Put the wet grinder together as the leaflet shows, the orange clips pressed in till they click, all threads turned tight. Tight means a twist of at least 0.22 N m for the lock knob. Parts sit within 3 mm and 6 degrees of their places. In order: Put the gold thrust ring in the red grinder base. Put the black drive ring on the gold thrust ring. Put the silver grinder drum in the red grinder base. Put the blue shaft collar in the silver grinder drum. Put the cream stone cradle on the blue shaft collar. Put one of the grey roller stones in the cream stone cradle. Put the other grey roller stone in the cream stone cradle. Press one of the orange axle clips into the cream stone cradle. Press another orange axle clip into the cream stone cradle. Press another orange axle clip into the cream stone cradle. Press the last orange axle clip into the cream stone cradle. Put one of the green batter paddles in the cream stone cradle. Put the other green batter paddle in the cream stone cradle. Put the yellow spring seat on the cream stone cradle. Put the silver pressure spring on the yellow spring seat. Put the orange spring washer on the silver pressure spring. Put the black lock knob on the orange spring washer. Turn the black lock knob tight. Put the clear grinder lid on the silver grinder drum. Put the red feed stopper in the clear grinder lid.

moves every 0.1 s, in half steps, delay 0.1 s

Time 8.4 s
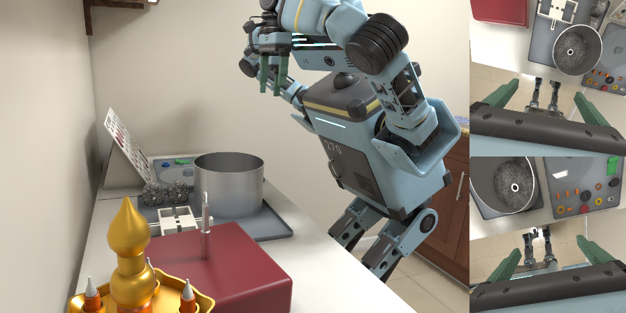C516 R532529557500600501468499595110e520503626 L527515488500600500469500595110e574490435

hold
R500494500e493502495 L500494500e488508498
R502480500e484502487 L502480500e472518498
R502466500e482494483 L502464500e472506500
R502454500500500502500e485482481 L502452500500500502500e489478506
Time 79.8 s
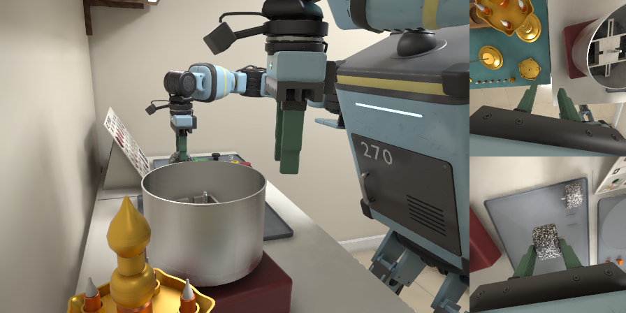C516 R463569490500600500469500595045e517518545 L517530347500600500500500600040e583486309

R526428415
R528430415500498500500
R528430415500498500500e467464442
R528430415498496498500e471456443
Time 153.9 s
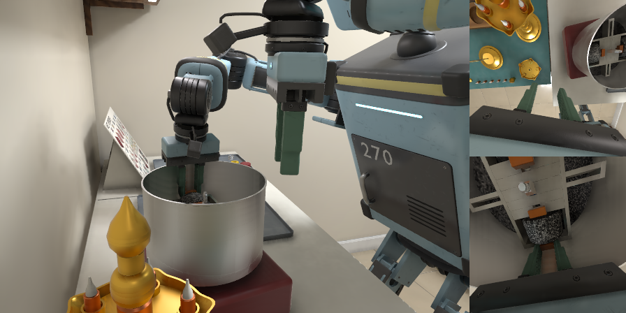C516 R477571422495599513409501458024e496506489 L517530347500600500500500600040e583486308

R500528500492500497500e498508510
R500534502e497514504
R502536502e497516504
R502530502
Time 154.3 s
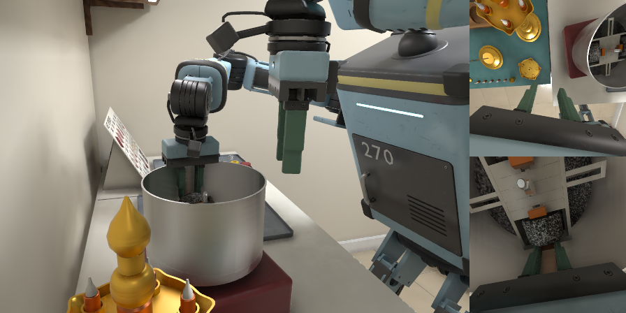C516 R477572422496600509409500458024e496506491 L517530347500600500500500600040e583486308

R502516500504500499500
R502502500508500501500
R502498500
hold
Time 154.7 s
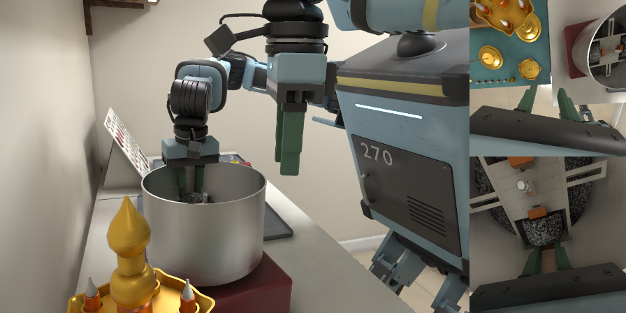C516 R477572421495599511409501458024e496506489 L517530347500600500500500600040e583487308

hold
hold
hold
R502498502504500501500
R502496502
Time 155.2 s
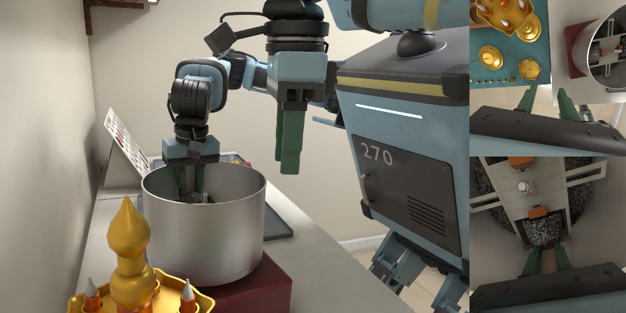C516 R477572421495599512409500458024e496506489 L517530347500600500500500600040e583486308

R500494500504498501500
R500494500504498501500
R500496500
hold
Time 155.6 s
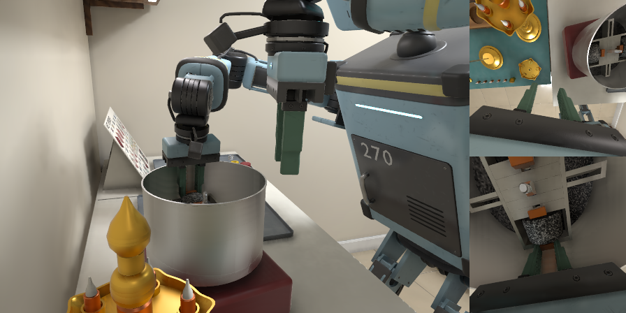C516 R477571421494599515409501458024e496505488 L517530347500600500500500600040e583486308

hold
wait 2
R500502500
R500506500500500500510
R500506500500500500507
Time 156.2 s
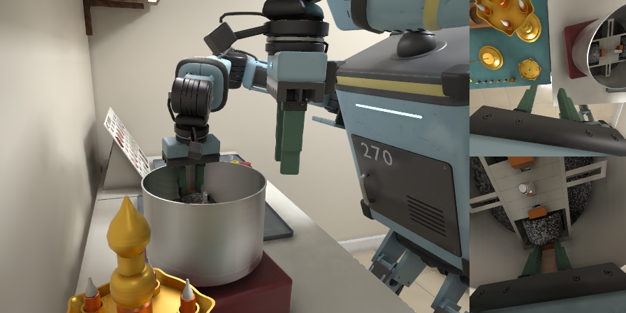C516 R477571421494599515409501458024e496505488 L517530347500600500500500600040e583486308

hold
hold
R500498500
R502490500
R502476498
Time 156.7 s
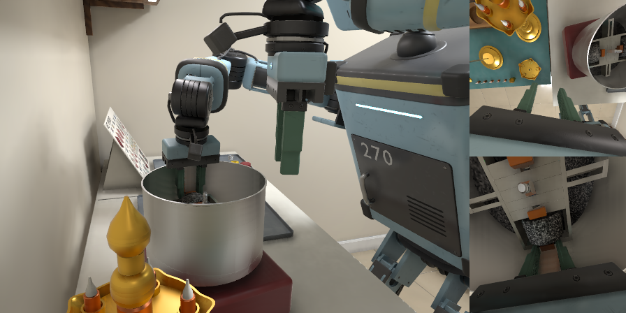C516 R477572421494599515409501458031e496505488 L517530347500600500500500600040e583487308

R503452496
R503432494e507466495
R504422503500502500500e512458504
R503420517500508500500e513458518
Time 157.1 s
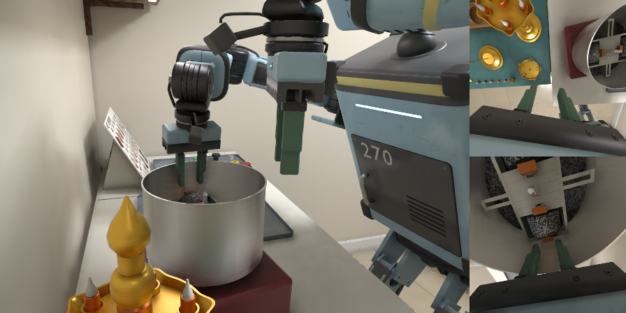C516 R478560421494599515409501458031e498498488 L517530347500600500500500600040e583486308

R504434553498518502500e512468553
R506456588498526502525e514482589
R507482610496530501500e517496608
R508516619496532501500e522516619
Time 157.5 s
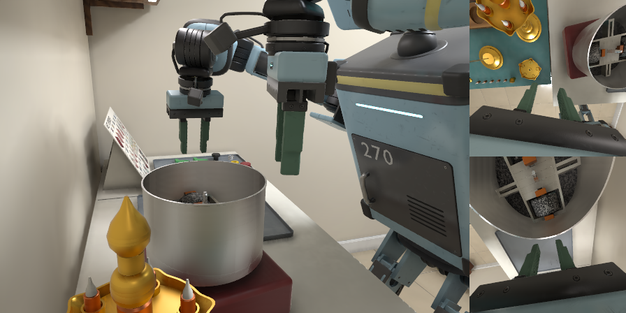C516 R479547432494599514405499470038e500493499 L517530346500600500500500600040e583486308

R506528616493534503500e530526620
R506540616496534501500e535534611
R506542616496534501500
R506540614496534501500
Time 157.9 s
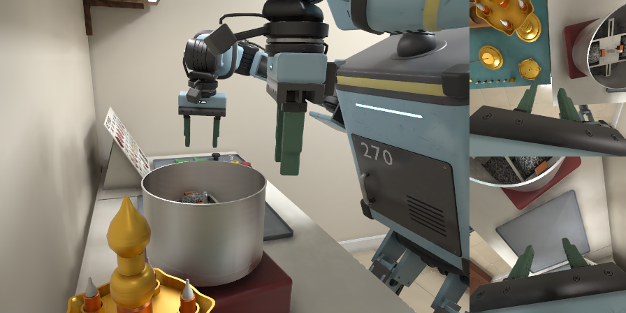C516 R480553458496599511400496495056e506499525 L517531347500600500500500600040e583487308

R506542614496532501500
R506542614496532501500
R506542614495532503500
R504542614495532503500
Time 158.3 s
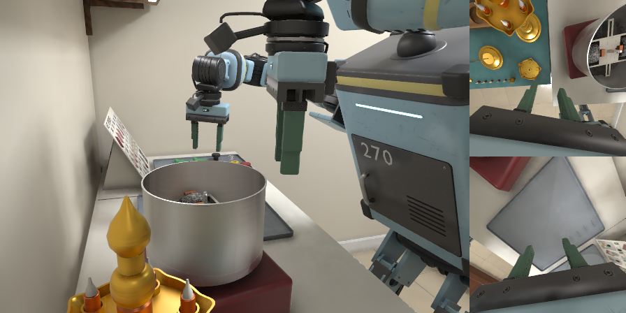C516 R482562483497600508402495520056e520510547 L517530347500600500500500600040e583486308

R504542614496534501500
R504542614496534501500
R504540614495532503500
R504540614495532503500e585544536
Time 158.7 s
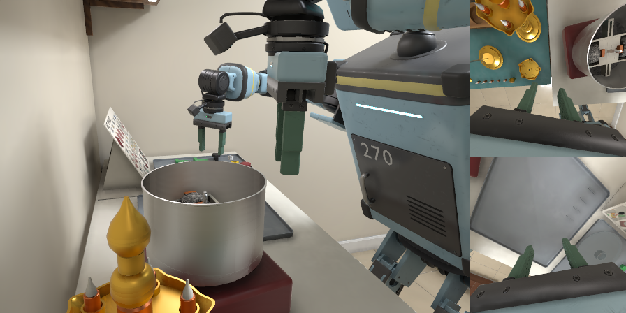C516 R484571509496600505411495545056e539521562 L517530347500600500500500600040e583486308

R506542616495532503500e579544527
R504542614495534503500e570538519
R504540614495534503500e563526514
R504542616498532502500e553526508
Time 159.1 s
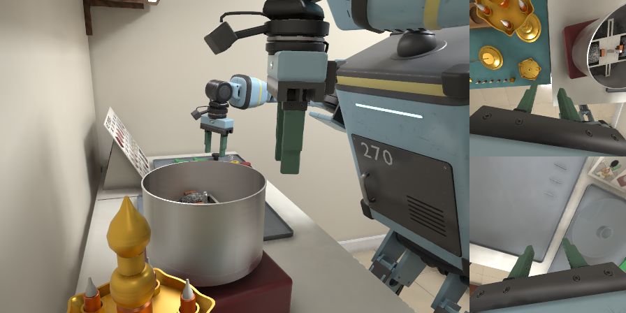C516 R485581534495600502425495566056e556530568 L517530347500600500500500600040e583486308

R504540616497532504500
R504542616495534503500
R504542616496534501500
R502540616495532503500e514512500
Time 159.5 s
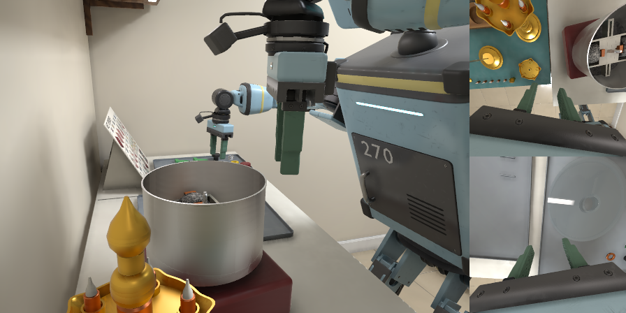C516 R487590560493600500444497583056e567535570 L517530347500600500500500600040e583486308

R504540614495532503500e506514499
R505538608497532504500e494508499
R502528591497526504500e488502498
R501522573498520502500e482500497
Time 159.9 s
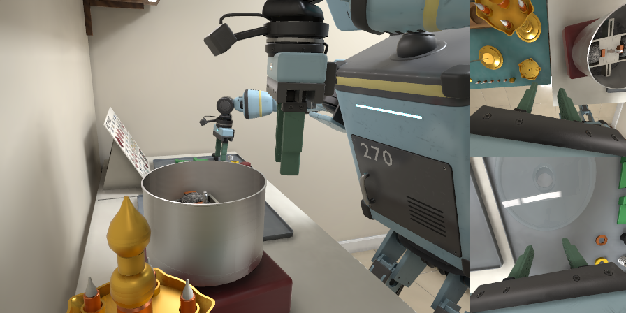C516 R489600587491600498469499595056e567537569 L517530347500600500500500600040e583486308

R498516550500514502500
R498510528502510502500
R500504512
hold
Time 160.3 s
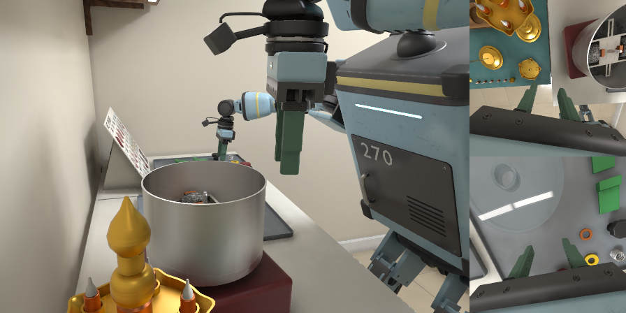C516 R489603597490599498478500598056e565537569 L517530347500600500500500600040e583487308

hold
hold
B500499500
B499495501
B498489503
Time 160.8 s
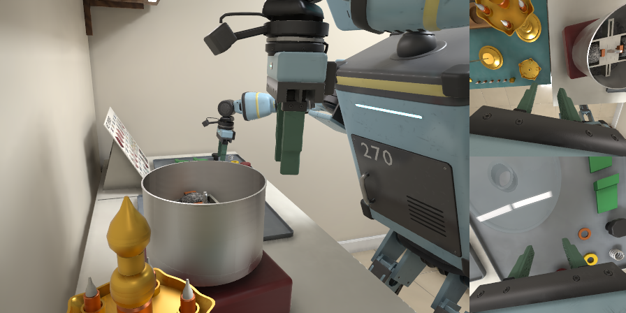C516 R489603597490599498478500598056e565537569 L517530347500600500500500600040e583487309

B497482505
B497477505
B496473506
B495470507
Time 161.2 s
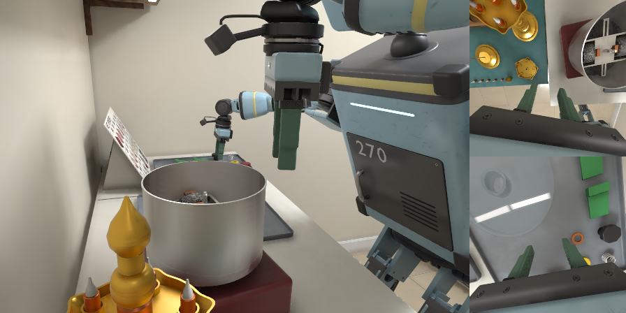C516 R485603604490599498477499597056e561537578 L516530354500600500499500600040e582487318

B495468508
B495466508
B495465509
B495465509
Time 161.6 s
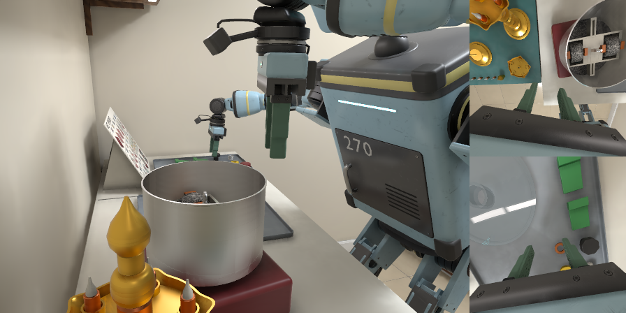C516 R479603613490599498475499597056e555537588 L515530364500600500497500600040e582487328

B495467508
B495470507
B496473506
B497477506
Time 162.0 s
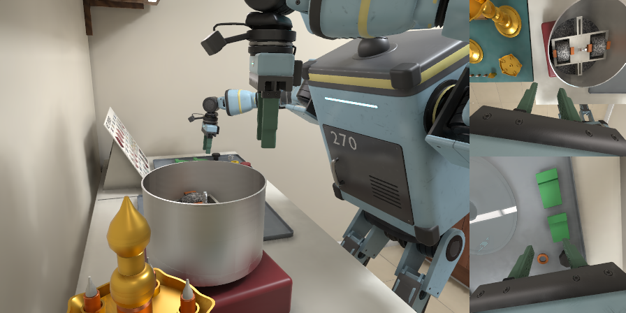C516 R470603625490599497472500596056e548537601 L513530376500600500494500600040e581487342

B497482505
B498488503
B499493501
hold
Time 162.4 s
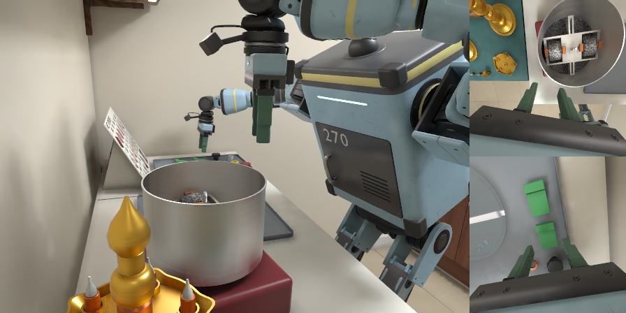C516 R465603631490599497471500596056e543537609 L512530384500600500493500600040e580487350

hold
hold
hold
hold
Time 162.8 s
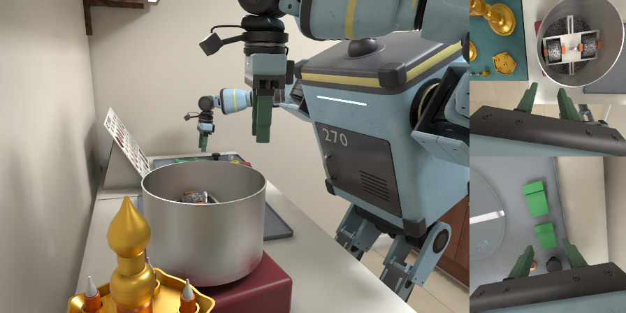C516 R465603631490599497471500596056e543537609 L512530383500600500493500600040e580487350

hold
hold
hold
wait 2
R500508500500500498500
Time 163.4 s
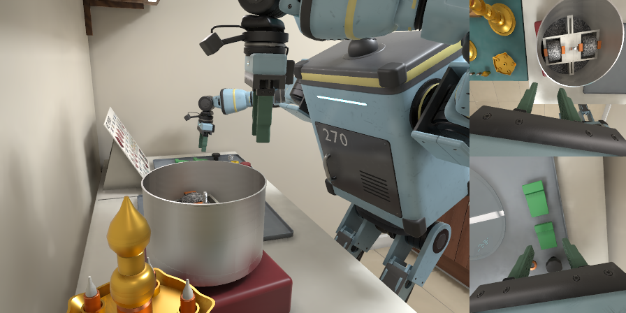C516 R465603631490599497471500596056e543537609 L512530383500600500493500600040e580487350

R500518498
R499532496501500496500
R501544496501500494500
R500544498503500496500
